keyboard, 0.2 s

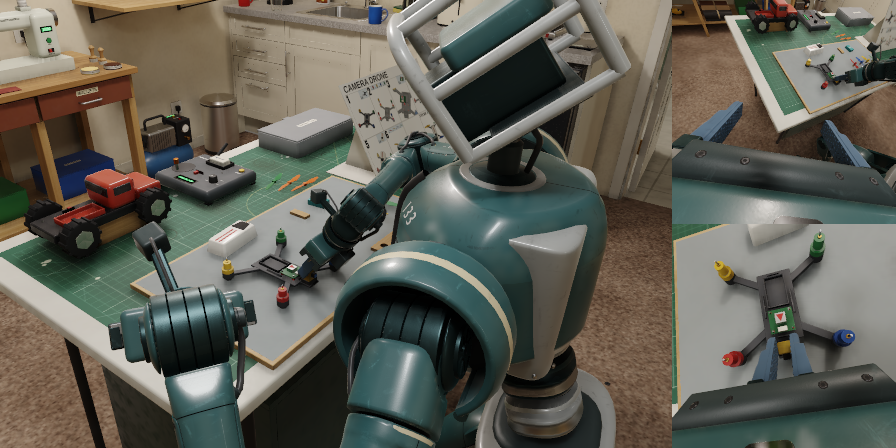R -48 615 931, -46 81 36, 61 -1 80, 18. L -167 406 501, -27 58 76, 94 1 33, 110. Base. Camera 674, 0 48 87, 100 -1 0

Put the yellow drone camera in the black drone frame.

R> f3 x17
